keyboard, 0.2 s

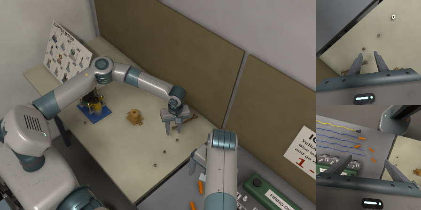R 175 886 404, 0 100 0, -72 0 69, 128. L 83 1130 797, -1 100 0, -97 -1 -23, 45. Base. Camera 1202, 0 76 65, 100 -1 0

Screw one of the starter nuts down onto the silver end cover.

L> d5 f4 s2
